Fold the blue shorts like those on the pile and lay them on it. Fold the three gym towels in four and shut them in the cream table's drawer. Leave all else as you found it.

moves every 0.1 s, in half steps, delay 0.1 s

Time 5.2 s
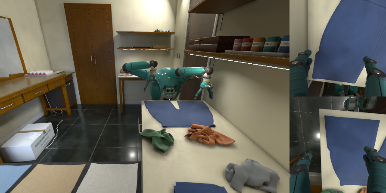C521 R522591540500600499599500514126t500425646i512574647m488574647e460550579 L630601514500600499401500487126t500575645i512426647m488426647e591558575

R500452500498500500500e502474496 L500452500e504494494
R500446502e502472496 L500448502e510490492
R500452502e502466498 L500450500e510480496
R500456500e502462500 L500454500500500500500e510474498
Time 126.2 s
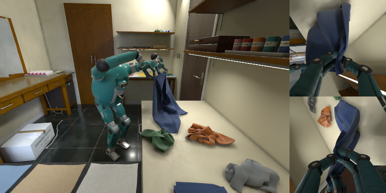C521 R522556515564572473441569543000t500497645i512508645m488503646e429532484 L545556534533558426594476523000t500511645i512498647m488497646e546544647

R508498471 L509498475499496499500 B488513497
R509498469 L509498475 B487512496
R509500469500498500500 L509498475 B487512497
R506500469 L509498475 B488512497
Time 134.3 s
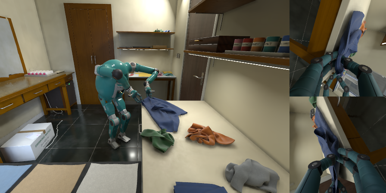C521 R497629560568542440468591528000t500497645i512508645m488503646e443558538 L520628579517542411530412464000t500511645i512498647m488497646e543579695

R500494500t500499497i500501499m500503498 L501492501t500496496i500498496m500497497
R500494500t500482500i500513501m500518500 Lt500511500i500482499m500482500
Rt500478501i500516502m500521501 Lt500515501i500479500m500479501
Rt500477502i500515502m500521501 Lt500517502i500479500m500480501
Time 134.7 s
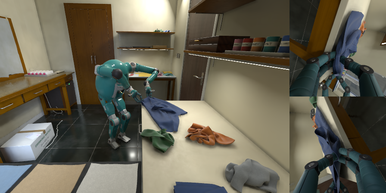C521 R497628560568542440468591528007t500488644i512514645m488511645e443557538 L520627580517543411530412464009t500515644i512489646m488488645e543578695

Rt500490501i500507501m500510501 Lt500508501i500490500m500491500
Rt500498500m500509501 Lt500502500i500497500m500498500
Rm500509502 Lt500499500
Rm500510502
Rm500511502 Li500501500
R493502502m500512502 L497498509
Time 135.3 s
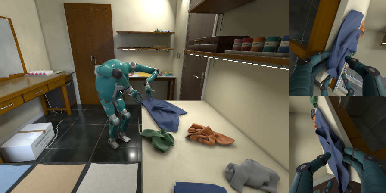C521 R497627560568542440468591528030t500474645i512524647m488519645e443557538 L520627580517542411530412464033t500526645i512475646m488476646e543578695

R485502505 L495498520
R479502508m500511502 L495498528
R478502506m500509502 L495500528
R478500506e503500503 L495500528
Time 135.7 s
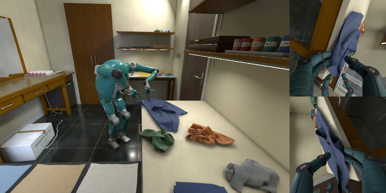C521 R494627561568542440468591528033t500475645i512524647m488526646e442557537 L520627583517543411530412464033t500526645i512476646m488476646e542578698

R479498505m500498500e504496504 L495498528
R478498506m500493499e504498504 L495498528
R478498506m500492499e503500503 L494500527
R479498508e503500503 L494500527
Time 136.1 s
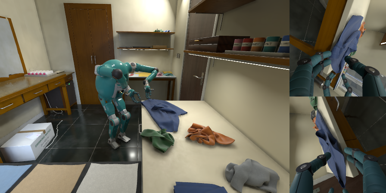C521 R489627562568542441468591528035t500475645i512524647m488529647e443557538 L519627590517543411530412464033t500526645i512476646m488476646e542577704

R480498506e503502503 L495500528
R486498503e503502506 L496500518
hold
hold
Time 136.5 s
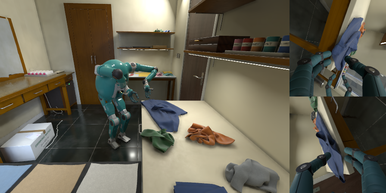C521 R485627563568542440468591528033t500475645i512524647m488524647e443557538 L517627595517543411530412463033t500526645i512476646m488476646e541576709

hold
hold
R501468496t500497500i500503500m500503500 L501466496t500503500i500497500m500496500
R501434490t500489500i500511500m500511500e486430495 L501432490t500512500i500488500m500488500
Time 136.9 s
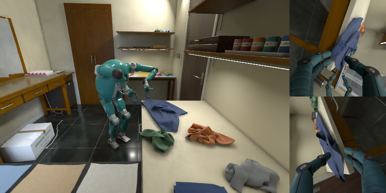C521 R485626563568542440468591528033t500475645i512524647m488524647e443557538 L517627595517543411530412464033t500526645i512476646m488476646e541575709

R500418489t500481500i500519500m500519500e483404500 L500418489t500520500i500480500m500480500e507438493
R500422489t500475500i500525500m500525500e472412498 L501424487500500503500t500525500i500475500m500475500e505442491
R505438483503498503500i500520500e457426487 L512438479496490513500i500481500e505462489
R509456479506494506500e449428487 L519456471495482523500
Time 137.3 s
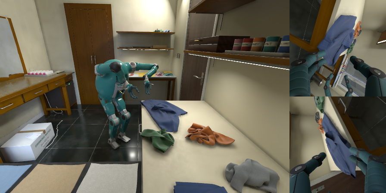C521 R485611561568542441468591528067t500457646i512541647m488541647e439540537 L517611593517542411530412464068t500544646i512458647m488458647e542564708

R512460479509494505500m500505499e453410505 L523460467494478527500
R509462479509494505500e448418505 L525462466494478527500
R509462479509494505500e433452483 L525464468494476527500
R511460477507492507500e426466476 L523460467494476527500
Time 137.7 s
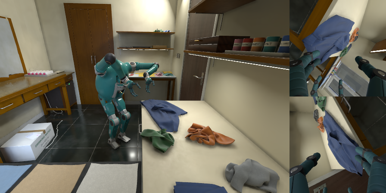C521 R487602557569548446463588531089t500447645i512553647m488553647e428523537 L522602586522543412551418473089t500554645i512448647m488448646e543561702

R512462476507492507500e430468483 L523462467494478527500
R511462477509494505500e433468489 L526464467494478527500
R511462480509494505500e436476489 L525462468494476527500
R508464477507494507500e437490484 L523464473496478527500
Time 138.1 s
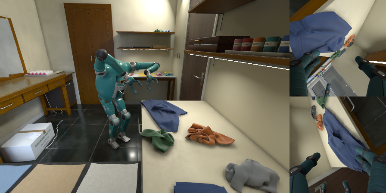C521 R490593552569554452458584534089t500446645i512553647m488553646e413516533 L528593579528544414571431488089t500554645i512447647m488448646e544559696

R492472476512496514500e433498483 L518474501512488520500
R474480478516500521500e430500483 L512484531527500512500
R467484479518504525500e439504486 L508486547534504511500
R466486481519504526500e446506490 L507488548536504512500
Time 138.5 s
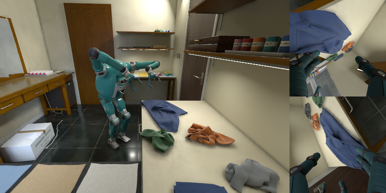C521 R489588547566563458450578538089t500446645i512553647m488553646e398514530 L531588578529552420581442492089t500554645i512447647m488448646e544552694

R466488478519502526500e452504495 L507490545536504512500
R467486477518502525500e459506494 L508488544534504511500
R466486478518504525500e469512492 L507490545537504511500
R466488478518504528500 L507490545537506511500
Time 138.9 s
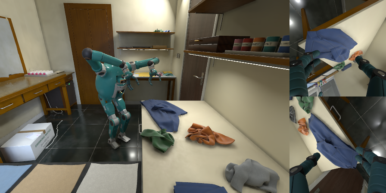C521 R480584542549581468436558550089t500446645i512553647m488553646e388516528 L533585589521575437585454474089t500554645i512447647m488447646e542542698

R467490477518502528500 L505492544536506512500
R468486478519502526500 L507490545536504512500
R466488478519504526500 L505490544536504509500
R466488478516504527500 L507490542536504509500
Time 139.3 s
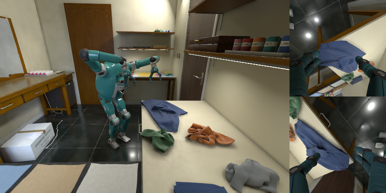C521 R473582538533592478429540558089t500446645i512553647m488553646e383517527 L534584599513589456586468461089t500554645i512447647m488447646e541538697

R466488478516502527500 L508490544534504511500
R467488477519502526500 L508490544536504512500
R467488477519504526500 L508490544537504511500
R470490479516504524500 L507492539533504509500
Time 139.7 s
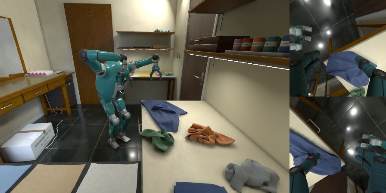C521 R464579533512599493424514564089t500446645i512553647m488553646e383518527 L536582610504599484587488451089t500554645i512447647m488447646e541536693

R481494488509502517500 L503494525520502505500e497486486
Le497490494
Re502494504
hold
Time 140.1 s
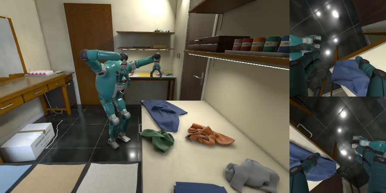C521 R459578531500600500424500565089t500446645i512553647m488553646e385518527 L537580616500600500586500449089t500554645i512447647m488447646e541534690

L500498500500500500500
hold
B501499501
B502496503
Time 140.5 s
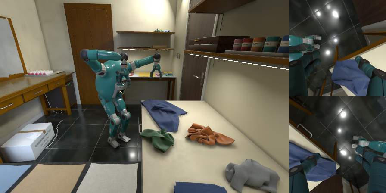C521 R459578531500600500424500566089t500446645i512553647m488553646e385517527 L537580616500600500586500449089t500554645i512447647m488447646e541534690

L500502497 B503493505
B504491507
B505489509
B507486512
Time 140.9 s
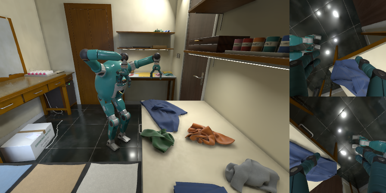C521 R460578529500600500424500565089t500446645i512553647m488553646e386517524 L536581615500600500587500450089t500554645i512447647m488447646e539534689

B508483514
B509481515
B510478517
B511476519
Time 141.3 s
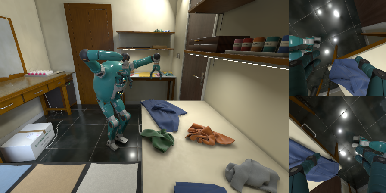C521 R464578523500600500421500561089t500446645i512553647m488553646e389517516 L536581612500600500589500454089t500554645i512447647m488447646e536534687

B512475521
B513473522
B515471524
B515469525
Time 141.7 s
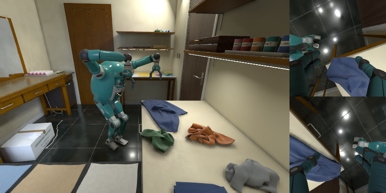C521 R469578514500600500417500556089t500446645i512553647m488553646e394517503 L535581608500600500592500460089t500554645i512447647m488447646e530534683

B516467527
B517466528
B517465529
B517464529
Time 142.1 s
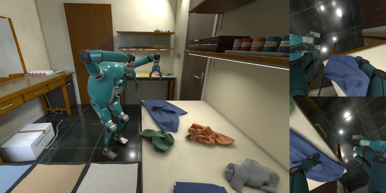C521 R475578505500600500413500549089t500446645i512553647m488553646e403517487 L534580604500600500594500467089t500554645i512447647m488447646e524534677

B518463530
B519462530
B519462531
B519461532
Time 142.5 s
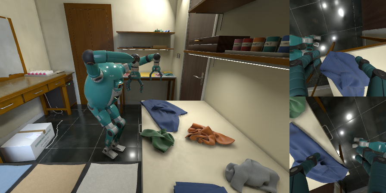C521 R485578493500600500408500540089t500446645i512553647m488553646e414517469 L534580597500600500597500476089t500554645i512447647m488447646e517534670

B519461532
B520461532
L500500500 B520461532
B519461532
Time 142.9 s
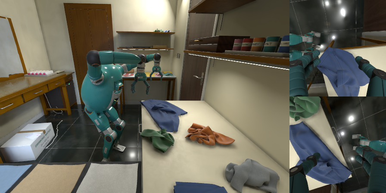C521 R496578482500600500405500531089t500446645i512553647m488553646e428517452 L534580591500600500599500486089t500554645i512447647m488447646e510534662

B519462531
B518462530
B518463530
B518464530
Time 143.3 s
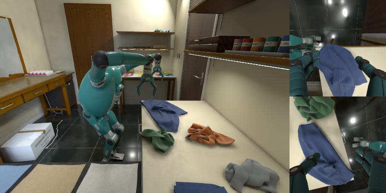C521 R508578473500600500402500522089t500446645i512553647m488553646e442517436 L535581585500600500600500496089t500554645i512447647m488447646e505534653

B517465528
B516467527
B516468526
B515469525
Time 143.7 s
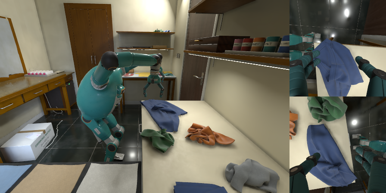C521 R519578466500600500401500513089t500446645i512553647m488553646e457517423 L537580579500600500600500504089t500554645i512447647m488447646e500534645

B514471524
B513473522
B512475520
B511477518
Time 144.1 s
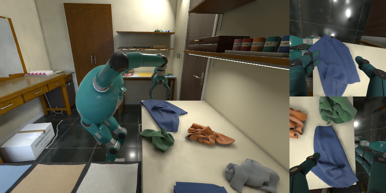C521 R529578460500600500400500506089t500446645i512553647m488553646e470517413 L539581575500600500599500511089t500554645i512447647m488447646e497534637

B510480517
B509482515
B507484513
B506486511
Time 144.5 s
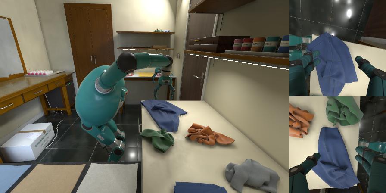C521 R536578457500600500400500502089t500446645i512553647m488553646e480517407 L540581572500600500599500516089t500554645i512447647m488447646e495534632

B505489509
B504492507
B503494505
hold
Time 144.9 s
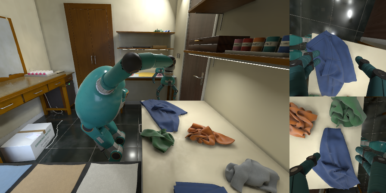C521 R539578456500600500400500499089t500446645i512553647m488553646e486517404 L540581571500600500598500519089t500554645i512447647m488447646e494534629

hold
hold
hold
hold
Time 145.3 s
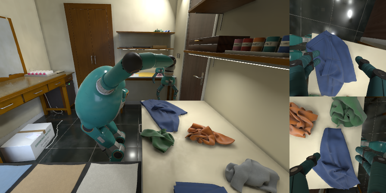C521 R539578456500600500400500499089t500446645i512553647m488553646e486517403 L540581571500600500598500519089t500554645i512447647m488447646e494534629

hold
B499501499
B495505495
B490510488
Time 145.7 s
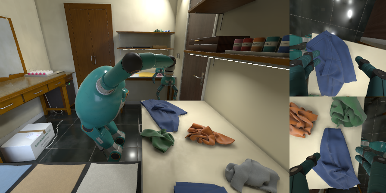C521 R539578455500600500400500499089t500446645i512553647m488553646e486517403 L540581570500600500598500519089t500554645i512447647m488447646e494534629

B485516481
B480522476
B475527471
B472530467
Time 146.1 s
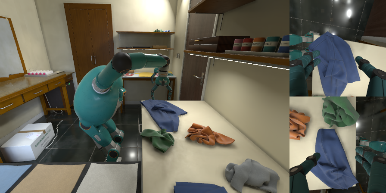C521 R528578456500600500400500505089t500446645i512553647m488553646e474517406 L536581571500600500599500513089t500554645i512447647m488447646e494534631

B470533463
B468536461
B467537459
B467536459
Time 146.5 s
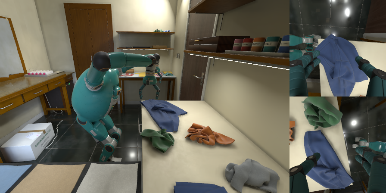C521 R507578459500600500401500516089t500446645i512553647m488553646e449517416 L528581572500600500600500501089t500554645i512447647m488447646e493534637

B467536460
B469534462
B472531465
B475528470
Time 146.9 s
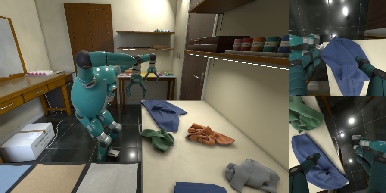C521 R486578465500600500404500528089t500446645i512553647m488553646e423517429 L520580575500600500599500489089t500554645i512447647m488447646e494534643

B478524474
B483518479
B488512485
B493507492
